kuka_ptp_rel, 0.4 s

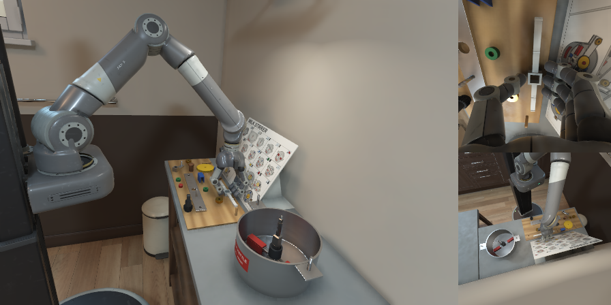R joints -17 41 -36 107 21 50 -35, 574 -108 32, 0 0 -100, 96 -29 0, 32, tips 0 -29 176, 30 27 178, 0 27 178, -30 27 178. Torso joints 778. Camera 24 -788 525, 58 73 -36, 80 -59 9

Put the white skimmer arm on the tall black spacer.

GRIP(11.4)
SET_thumb({thumb_x 0.0, thumb_y 6.6, thumb_z 0.0})
SET_index({index_x 0.0, index_y -5.7, index_z 0.1})
SET_middle({middle_x 0.0, middle_y -7.3, middle_z -0.2})
SET_ring({ring_x 0.0, ring_y -5.9, ring_z 0.1})
